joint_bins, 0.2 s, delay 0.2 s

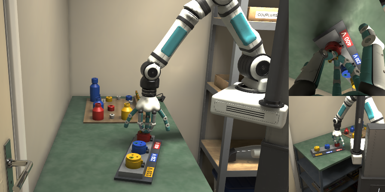R joints -46 29 117 0 33 -74, 385 336 83, 1 2 -100, -49 87 1, 3, tips 0 -10 145, 89 -29 145, 5 7 145, -6 9 145, -89 -29 145. Torso joints 728. Base. Camera -265 1391 581, 52 -81 -27, -84 -55 4

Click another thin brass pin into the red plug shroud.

128 126 128 128 129 128 3 128 112 139 128 128 128 136 139 137 120 140 137 128 128 128 128 128 128 128
